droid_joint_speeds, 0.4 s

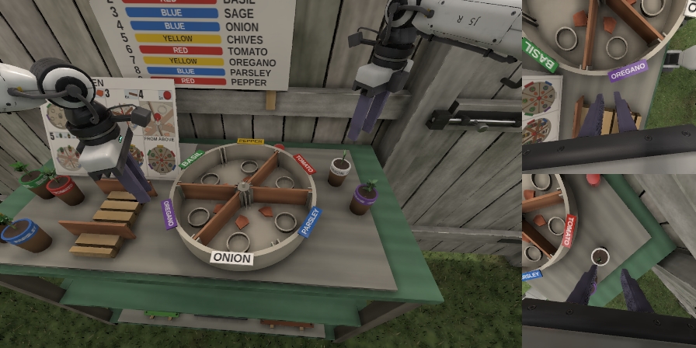R joints 108 34 -110 57 -72 90 -9, 594 -309 200, 0 0 -100, 49 -87 0, 49. L joints 113 45 -120 96 -73 73 -36, 490 240 132, 1 -5 -100, -99 -16 0, 22. Torso joints 373. Base. Head -5 46. Camera 150 -7 523, 69 -6 -72, -9 -100 0

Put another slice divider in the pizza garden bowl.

[0.00, 0.00, 0.00, -0.01, 0.00, 0.00, 0.00, 0.62, 0.13, 0.60, -0.11, 0.22, -0.22, 0.19, -0.85, 0.83, -0.001, 0.000, 0.000, 0.000, 0.00, 0.00]
